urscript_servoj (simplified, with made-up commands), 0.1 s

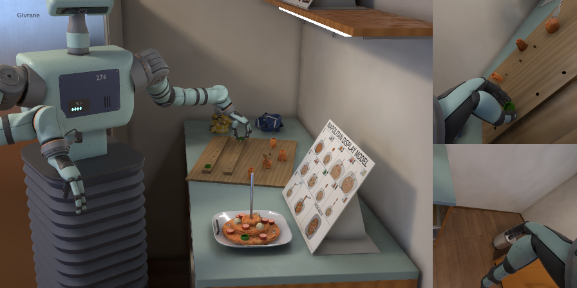R joints 49 67 -47 135 77 -103 105, 419 -203 216, 0 0 -100, 100 0 0, 81, tips 13 -10 103, 18 89 104, 3 90 105. L joints -44 34 71 58 102 -67 -33, -137 756 53, 0 0 -100, -66 -75 0, 18, tips 13 -24 105, 18 -54 106, 3 -55 105. Torso joints 306. Base. Camera 1555 -619 752, -76 56 -32, 59 81 0
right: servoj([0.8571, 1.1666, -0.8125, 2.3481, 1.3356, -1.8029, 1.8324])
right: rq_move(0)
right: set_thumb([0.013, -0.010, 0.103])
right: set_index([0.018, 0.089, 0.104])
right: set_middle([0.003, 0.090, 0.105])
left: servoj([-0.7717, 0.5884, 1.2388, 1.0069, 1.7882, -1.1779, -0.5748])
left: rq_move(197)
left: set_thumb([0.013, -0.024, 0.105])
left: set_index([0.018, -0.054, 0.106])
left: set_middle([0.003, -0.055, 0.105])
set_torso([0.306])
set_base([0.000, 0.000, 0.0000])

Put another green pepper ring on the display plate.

right: servoj([0.8566, 1.1668, -0.8121, 2.3475, 1.3351, -1.8016, 1.8313])
left: servoj([-0.8267, 0.5274, 1.2108, 1.2176, 1.7954, -1.2100, -0.4845])
left: rq_move(245)
left: set_thumb([0.014, -0.029, 0.104])
left: set_index([0.017, -0.049, 0.105])
set_base([0.000, 0.000, -0.0005])
